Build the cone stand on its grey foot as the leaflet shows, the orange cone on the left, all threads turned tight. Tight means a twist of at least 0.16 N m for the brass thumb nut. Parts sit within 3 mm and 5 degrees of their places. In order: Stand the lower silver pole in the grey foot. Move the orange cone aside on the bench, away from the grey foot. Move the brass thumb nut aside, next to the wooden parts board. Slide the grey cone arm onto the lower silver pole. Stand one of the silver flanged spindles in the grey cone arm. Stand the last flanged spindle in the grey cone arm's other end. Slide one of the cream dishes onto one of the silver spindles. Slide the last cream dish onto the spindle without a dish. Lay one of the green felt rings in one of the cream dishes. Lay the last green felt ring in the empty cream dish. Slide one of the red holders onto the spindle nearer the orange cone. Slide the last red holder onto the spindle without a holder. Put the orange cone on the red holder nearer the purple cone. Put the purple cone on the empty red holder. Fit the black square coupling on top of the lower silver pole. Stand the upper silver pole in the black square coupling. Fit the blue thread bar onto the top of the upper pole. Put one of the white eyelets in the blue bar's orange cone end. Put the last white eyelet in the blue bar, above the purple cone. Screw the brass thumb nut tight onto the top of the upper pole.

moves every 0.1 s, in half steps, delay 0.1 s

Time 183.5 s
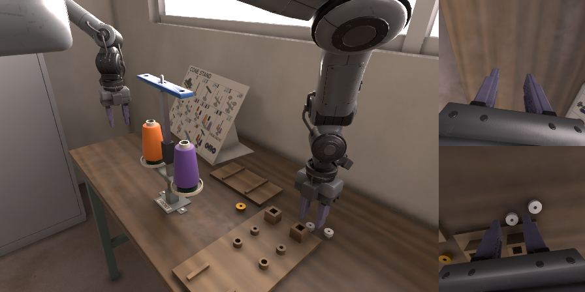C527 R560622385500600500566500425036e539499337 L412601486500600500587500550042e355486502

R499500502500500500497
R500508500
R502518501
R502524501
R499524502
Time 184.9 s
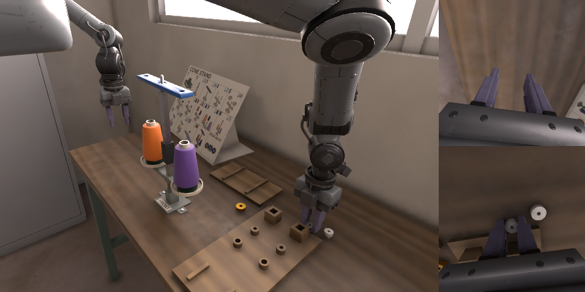C527 R560628385500600500566500425021e538503340 L412601486500600500587500550042e355486502

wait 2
R500488500
R494474501
R474450511500504500500
R449430521500508500500
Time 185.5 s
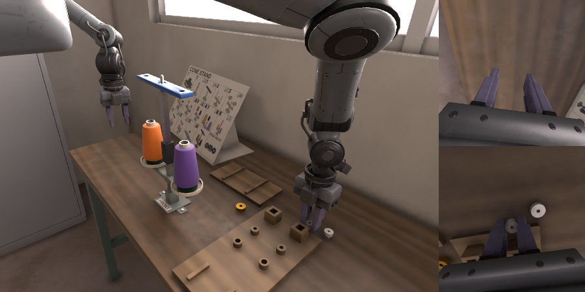C527 R559625385500600500566500425021e539501338 L412601486500600500587500550042e355486502

R434424528500510500500
R430428530499510502500
R429430531499510502500e506462499
R427430530500510500500e504464508
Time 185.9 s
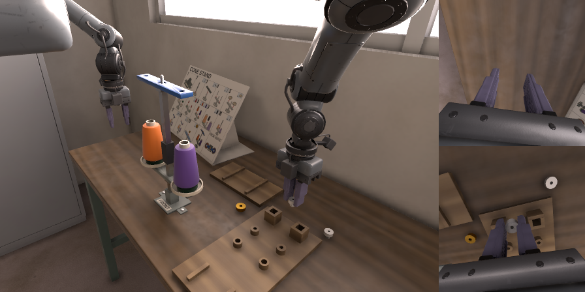C527 R546609391500600500561500421021e541492334 L412601486500600500587500550042e355486502

R428430528500510500500e503466510
R428430528499510502500e501472516
R430430530499512502500e499470524
R429430531499512502500
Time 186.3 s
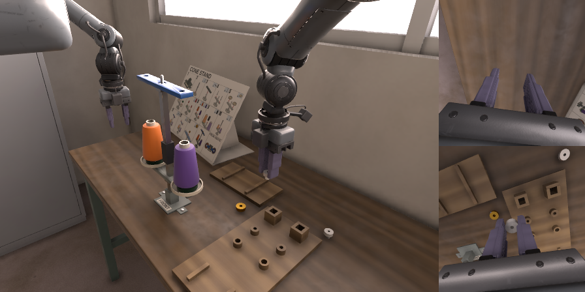C527 R530593397501600500554500416021e542484336 L412601486500600500587500550042e355486502

R429430531499510502500
R430430530500510500500
R428430528500510500500e489466542
R428430528499510502500e484446551
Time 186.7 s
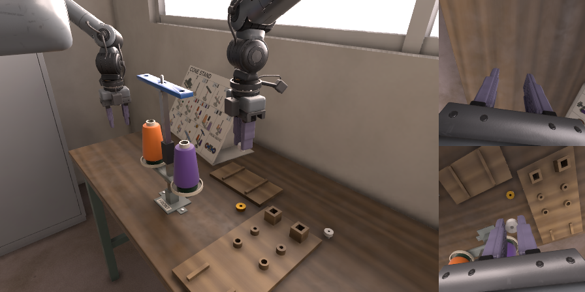C527 R514577404500600500547500412021e541478343 L412601486500600500587500550042e355486502

R429430531499512502500e477424557
R430430530500512500500e471424555
R430428530500510500500e466428552
R427430530499510502500e463430549
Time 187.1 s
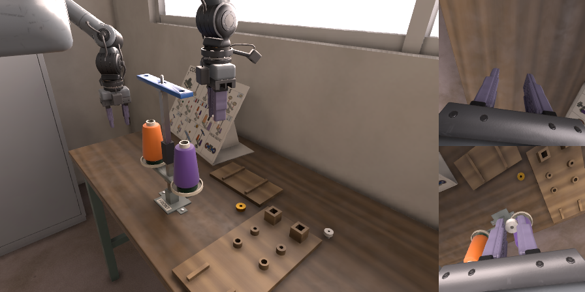C527 R498562411501600500539500408021e536463355 L412601486500600500587500549042e355486502

R429430531499512502500e461438545
R430430530500512500500e454434541
R428432528500510500500e451438538
R424434530500510500500e454454538
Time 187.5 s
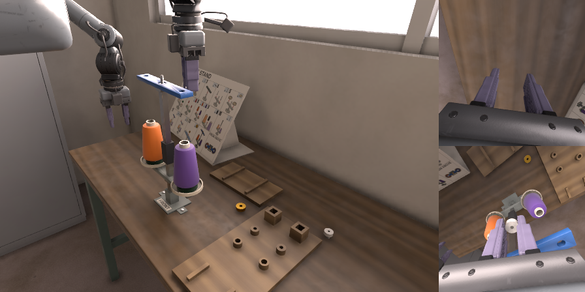C527 R482546417500600500531500405021e527448366 L412601486500600500587500550042e355486502

R419444534499512502500e451470545
R414458538499514502500e437464550
R410484540502514501500e429470554
R416510534502512501500e435496556
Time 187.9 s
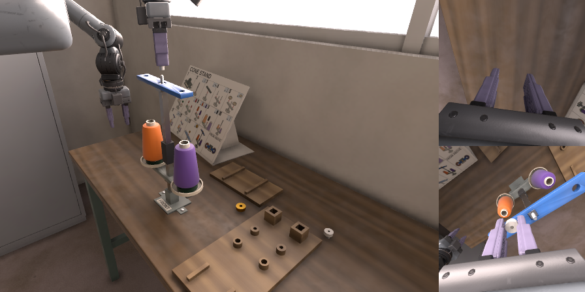C527 R464533425500600499522499402021e514439376 L412601486500600500587500550042e355485502

R450524520500506500500
R485526506
R502518501
hold
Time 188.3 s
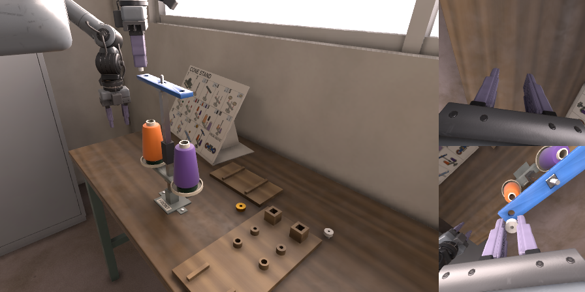C527 R453537430500600500517500401021e505440385 L412601486500600500587500550042e355486502

R500500500
hold
R503500500
R509500502
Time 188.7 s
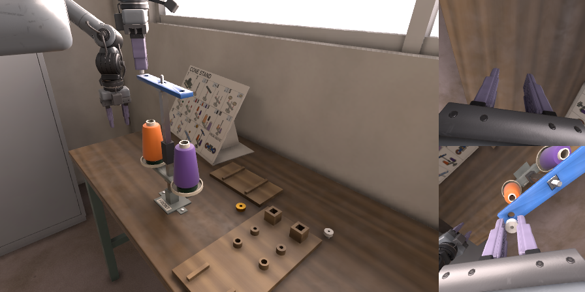C527 R453538430500600500517500401021e505440385 L412601486500600500587500550042e355486502

R513500502
R510504500
R503510500
R500512500
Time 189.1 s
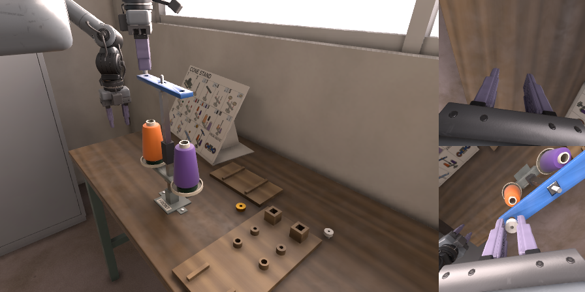C527 R455538430500600500517500401021e506440384 L412601486500600500587500550042e355486502

R500512500
R500512500
R500514500
hold
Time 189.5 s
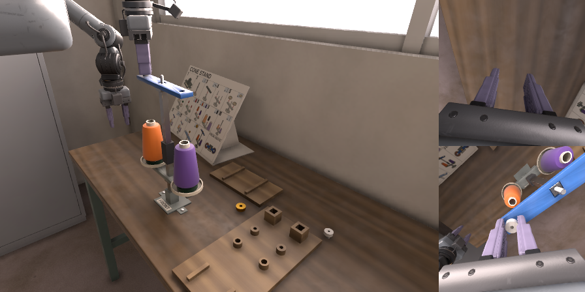C527 R455541430500600500517500401021e506442385 L412601486500600500587500550042e355486502

R500502500
hold
hold
R500500500500500500510
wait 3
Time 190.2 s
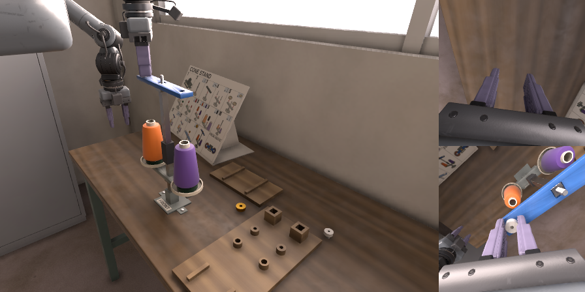C527 R455542430500600500517500401021e506443385 L412601486500600500587500550042e355486502

hold
hold
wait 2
R500486500
R507470498500500500505
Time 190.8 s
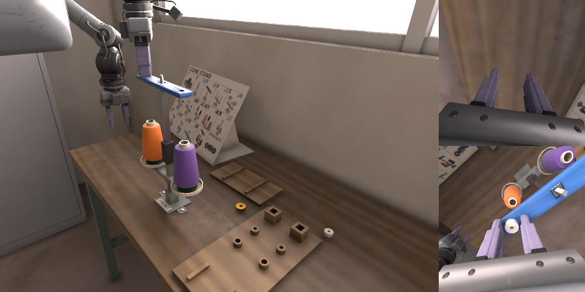C527 R455542430500600500517500401031e506443385 L412601486500600500587500550042e355486502

R538468483500498500500
R571476469500496500500
R587492461500494500500
R589508462500494500500e554496435
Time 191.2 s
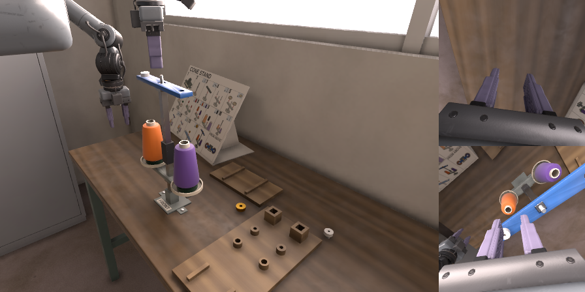C527 R466536425500600500519500402032e512439378 L412601486500600500587500550042e355486502

R582528464500494500500e547508445
R578546466500496500500e544522455
R573560467500496500500e542532461
R571564469500496500500e537534465
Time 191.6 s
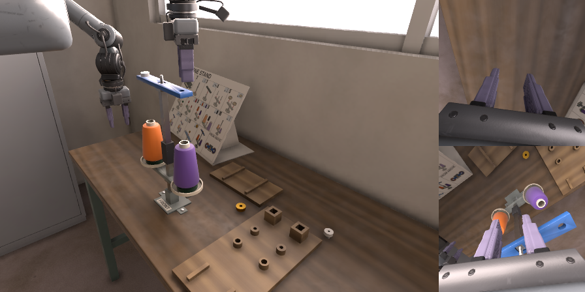C527 R484543417500600500523500403036e524441365 L412601486500600500587500550042e355486502

R570564468500496500500
R569564469500494500500
R571564469
R570564470500496500500
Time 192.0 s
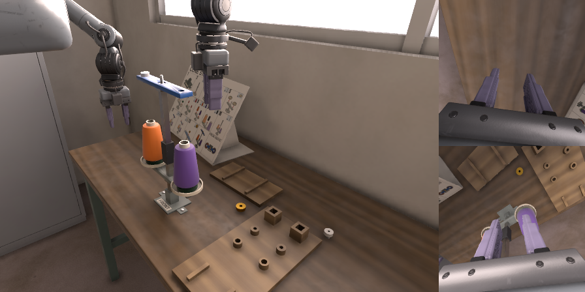C527 R499558410499600500527500404036e532449357 L412601486500600500587500550042e355485502

R570564470501496498500
R569564469501496498500e519532469
R570564470500494500500e521540463
R570564470500494500500e525568454
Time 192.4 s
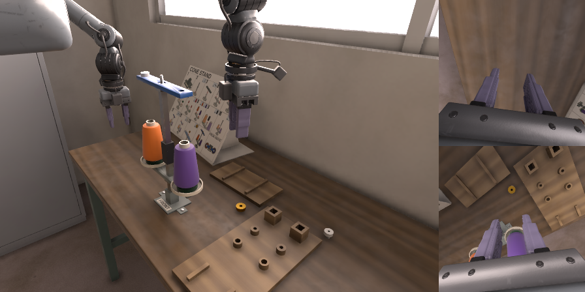C527 R515573403500600500530500405036e537458349 L412601486500600500587500549042e355486502

R571564469e523576450
R570564468501496498500e517572448
R570564468501494498500e511562458 Le498504499
R570564470500496500500e505558466
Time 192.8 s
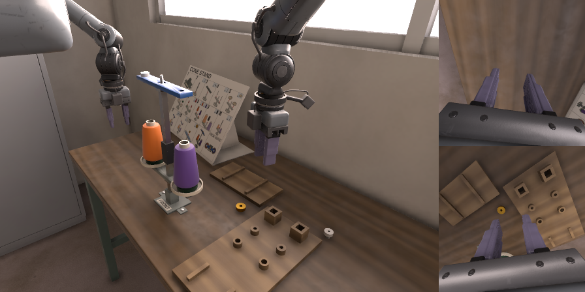C527 R531587396500600500534500406036e542473338 L412601486500600500587500549042e355486502

R572562472500496500500e502548474 Le504496501
R569564469501496498500e500544480
R570564470501496498500e497546480
R569564469500496500500e496548492
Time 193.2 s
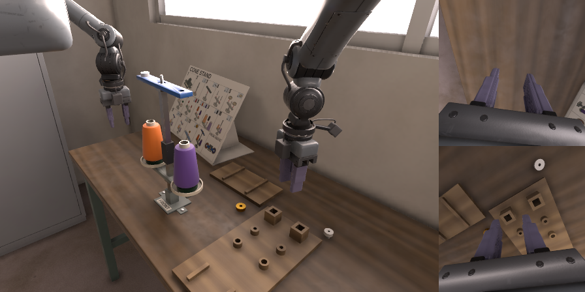C527 R547602390500600500537500407036e543484332 L412601486500600500587500550042e355486502

R569562469500496500500
R571564469501494498500
R570564470501494498500
R565560471
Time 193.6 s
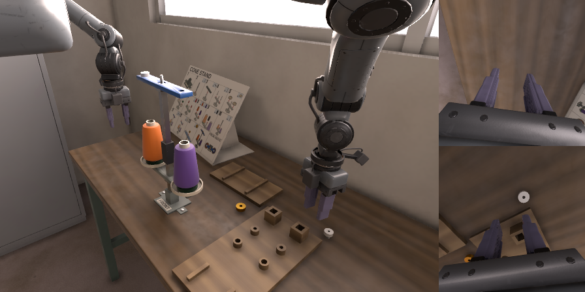C527 R562616382499600500540500408036e541494332 L412601486500600500587500550042e355486502

R540536483
R514510495501498498500
hold
hold
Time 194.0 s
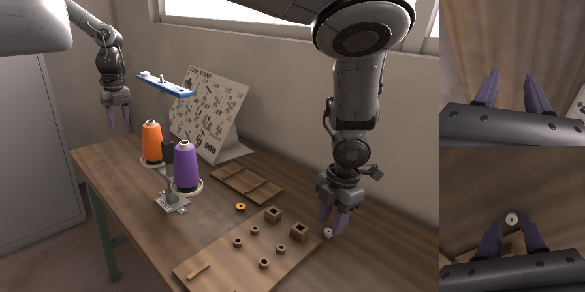C527 R570622379500600500542501409036e539500335 L412601486500600500587500550042e355486502

R499508502
R499518502
R499526502
R500526500
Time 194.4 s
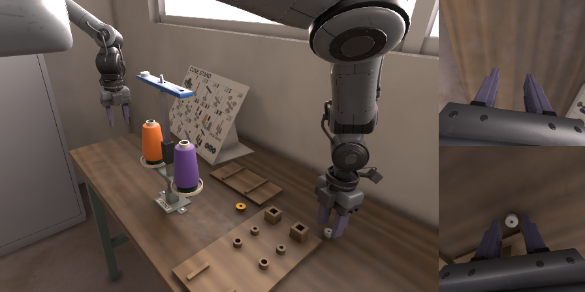C527 R569625380500600500542500409036e539501336 L412601486500600500587500550042e355486502

R500516500
hold
hold
R500500500500502500464
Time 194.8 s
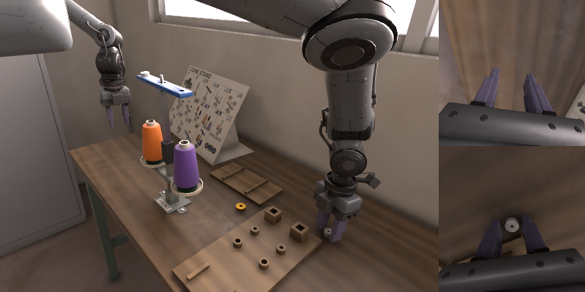C527 R569628380500600500542500409036e538504338 L412601486500600500587500550042e355486502

hold
hold
hold
hold
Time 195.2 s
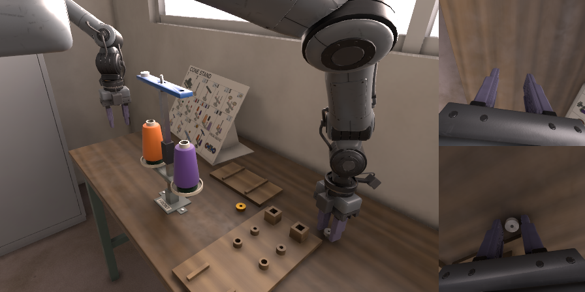C527 R569628380500600500541500409024e538504338 L412601486500600500587500550042e355486502

hold
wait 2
R500496500e499494504 L500498500e504494501
R500486500e499484504 L500486500e504484501
R502472501e500472503 L500472500e502472501
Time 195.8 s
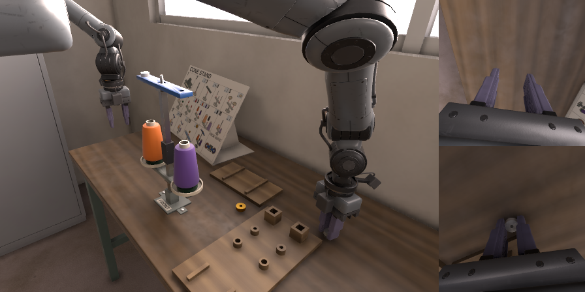C527 R569628379500600500541500409019e538504338 L412601486500600500587500550042e355485502

R500460500e501462498 L500460500e498462499
R500450500e502452497 L500450500e496456499
R500448500e502450497 L500450500e496454499
R500452500e501454498 L502454501e500456500
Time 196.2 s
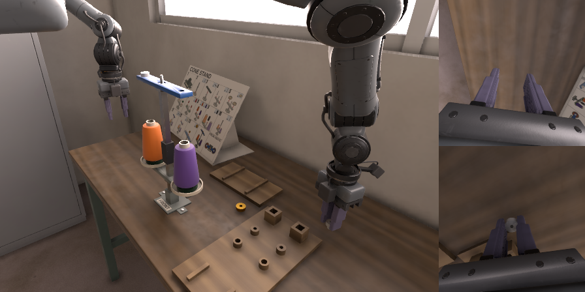C527 R569619380500600500541500409019e538495337 L412592486500600500587500549042e355477502

R500456500e499458502 L500456500e500456500
R498458499e499458502 L498456499e500456500
R498458499e499458502 L498458499e502456501
R501456498e500456500 L500456500e502456501
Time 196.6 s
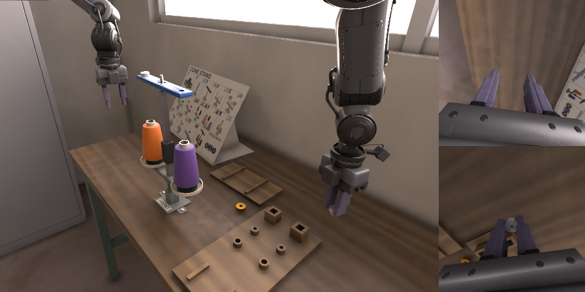C527 R569609380500600500541500409019e538485337 L412582486500600500587500550042e354467502

R501456498e500458503 L502456501e502456501
R500462500e498462506 L500462500e504458501
R499474502e496470509 L500474500e506464502
R499486502e498486506 L500488500e505482504
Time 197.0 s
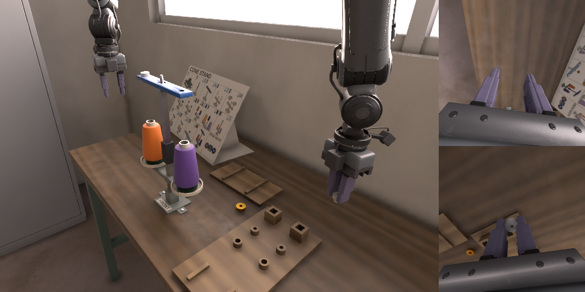C527 R569599379500600500541500409019e538475337 L412572486500600500587500550042e355457502

R500496500 L500496500
hold
hold
hold
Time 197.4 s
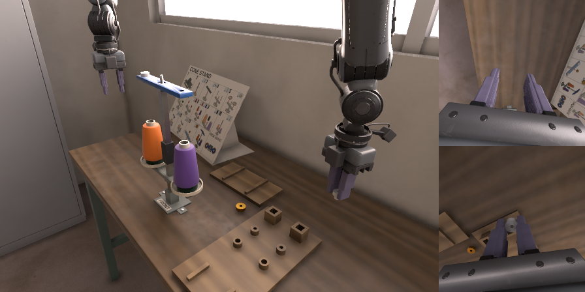C527 R569598379500600500541500409019e538474338 L412571486500600500587500550042e355455502

R465472506500502500500
R430444512500504500500
R421434515500506500500
R420436517499508502500
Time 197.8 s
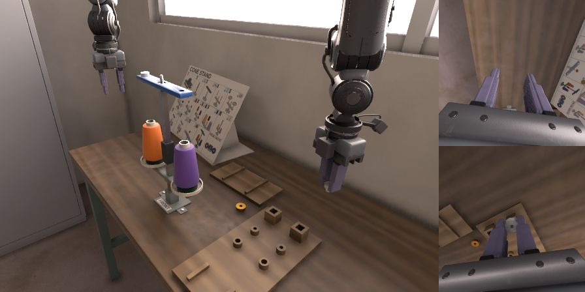C527 R562591381501600501540500408019e540468333 L412571486500600500587500550042e355455502

R418436516499508502500
R419436514499506502500
R420436512499506502500
R422438514499506502500e504470501
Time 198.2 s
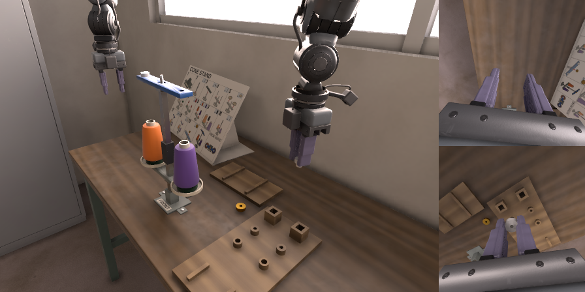C527 R544577384500600500535500406019e542461327 L412571486500600500587500550042e355455502

R421438515500506500500
R421438515500506500500
R421436515499508502500
R420436517499508502500
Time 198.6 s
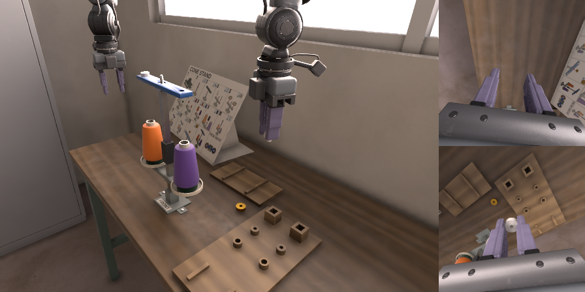C527 R526563387501600501530500405019e543455327 L412571486500600500587500550042e355455502

R420438517499506502500
R421438515499506502500
R421436515500506500500e495464549
R421436515500506500500e488444562
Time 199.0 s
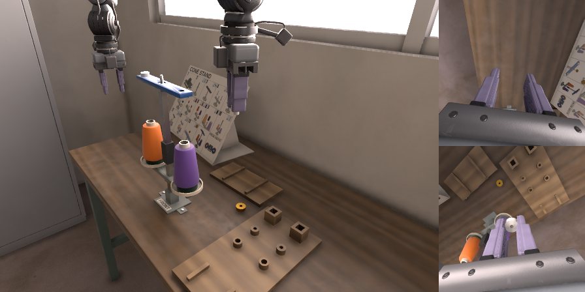C527 R508549391500600500525500403019e543450334 L412571486500600500587500550042e355455502

R421434515499506502500e481424571 Le500502500
R419438511499508502500e473426572
R417466517500508500500e470462580
R418506516499506502500e472506579
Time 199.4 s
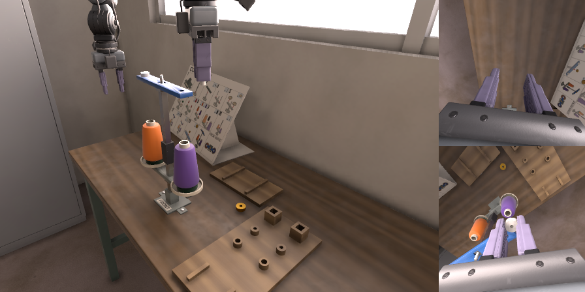C527 R490534394501600500520500402019e539435349 L412570486500600500587500550042e355455502

R446524509499504502500
R484526505
R500518500
hold
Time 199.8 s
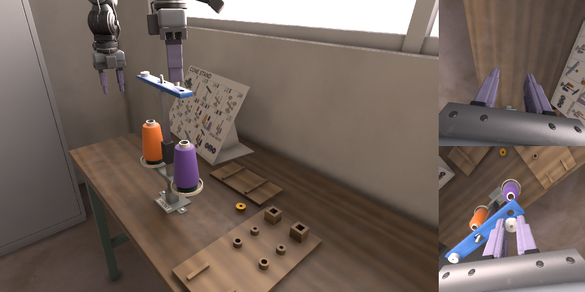C527 R479537396500600499517499401019e534438361 L412571486500600500587500550042e356455502

hold
hold
R509500502
R515500504
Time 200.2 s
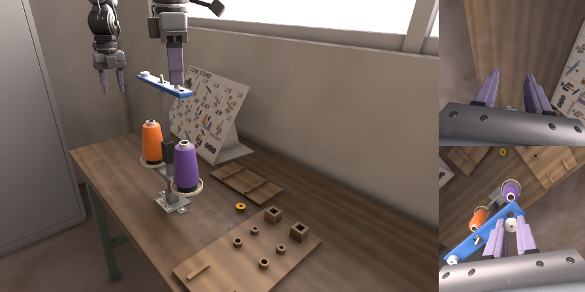C527 R479538396500600500517500401019e535438361 L412571486500600500587500550042e356455502

R510504503
R504508501
R500510500
R498510499
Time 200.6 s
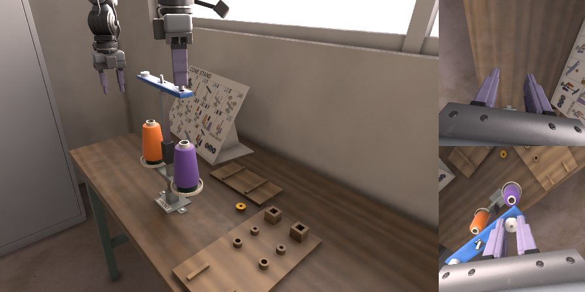C527 R481539397500600500517500401019e535439359 L412571486500600500587500550042e356455502

R498514499
R500516500
hold
hold
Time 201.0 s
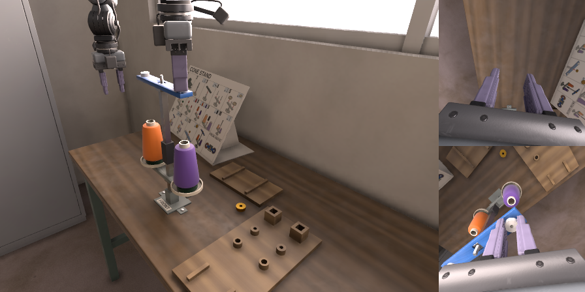C527 R481542397500600500517500401019e535441360 L412571486500600500587500550042e356455502

hold
R500500500500500500512
hold
hold
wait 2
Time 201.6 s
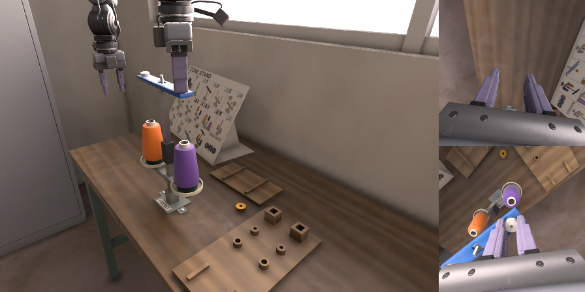C527 R481542397500600500517500401025e535441360 L412571486500600500587500550042e356455502

hold
hold
hold
R500484500
R504470505500496500511
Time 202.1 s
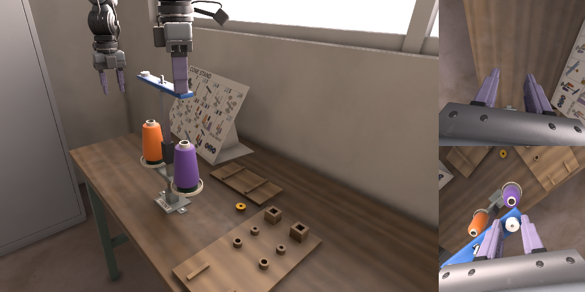C527 R481542397500600500517500401031e535441360 L412571486500600500587500550042e356455502

R527470531500480500500
R546484552500464500500
R548530549500464500500e499508504
R539580532500470500500e499542512
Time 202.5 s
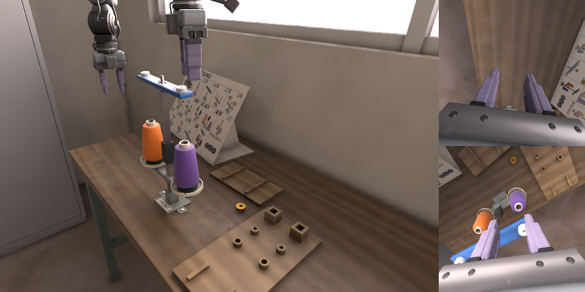C527 R488538405500600500534500406042e535437359 L412571486500600500587500550042e356455502

R533602520502476501500e499556512
R532602514502480501500
R533600513501482498500
R531600509501482498500
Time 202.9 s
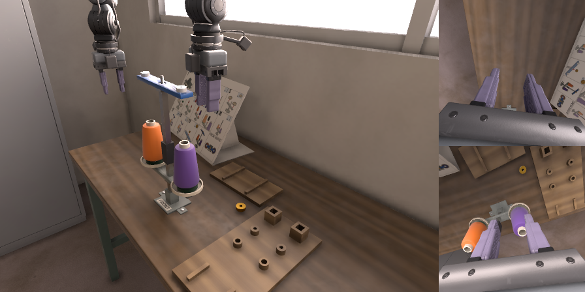C527 R495559409499600500550500414042e535447361 L412571486500600500587500550042e356455502

R532598504500482500500
R534598501500482500500e493570492
R534596498503482500500e491574488
R532596494503482500500e488570489
